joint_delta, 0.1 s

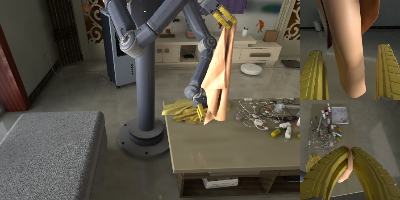R joints 64 18 -36 103 88 -107 -133, 700 -20 1204, 54 54 -64, 71 -71 0, 0. L joints 44 8 -102 58 -37 -67 -32, 703 -20 711, 97 -24 -9, -24 -97 0, 105. Camera 1270 -849 1455, -68 48 -56, 58 82 -1

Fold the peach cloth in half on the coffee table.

hold
